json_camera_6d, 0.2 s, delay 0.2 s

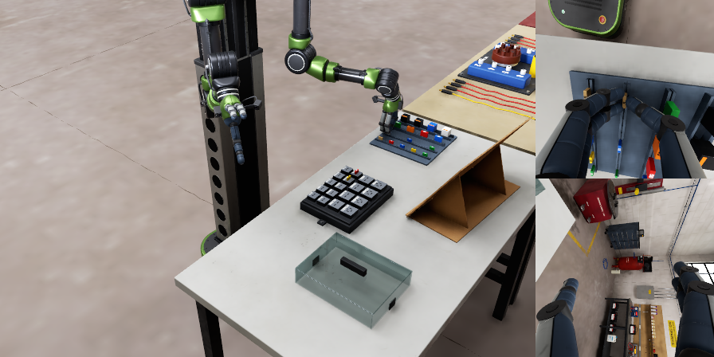R -71 -104 1361, 23 69 -69, 0 -70 -71, 126, tips 0 -75 146, 12 74 147, -12 74 147. L 481 -193 2141, -3 86 52, 66 -37 65, 1, tips 0 9 145, 12 -9 146, -12 -8 146. Base. Camera 1966, -4 -81 -58
{"right": {"position": [-0.071, -0.104, 1.361], "rotation": [0.974, -0.162, 0.160, 0.000, -0.703, -0.711], "gripper": 0.126, "thumb": [0.000, -0.075, 0.146], "index": [0.012, 0.074, 0.147], "middle": [-0.012, 0.074, 0.147]}, "left": {"position": [0.481, -0.193, 2.141], "rotation": [-0.753, -0.359, 0.551, 0.657, -0.374, 0.654], "gripper": 0.001, "thumb": [0.000, 0.009, 0.145], "index": [0.012, -0.009, 0.146], "middle": [-0.012, -0.008, 0.146]}, "base": [0.000, 0.000, 0.000]}

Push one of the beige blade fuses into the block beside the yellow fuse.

{"right": {"position": [-0.071, -0.104, 1.361], "rotation": [0.974, -0.161, 0.160, 0.001, -0.703, -0.712], "gripper": 0.126, "thumb": [0.000, -0.075, 0.146], "index": [0.012, 0.074, 0.147], "middle": [-0.012, 0.074, 0.147]}, "left": {"position": [0.476, -0.227, 2.111], "rotation": [-0.690, -0.396, 0.605, 0.723, -0.342, 0.601], "gripper": 0.000, "thumb": [0.000, -0.003, 0.140], "index": [0.012, 0.000, 0.142], "middle": [-0.012, 0.001, 0.143]}, "base": [0.000, 0.000, 0.000]}
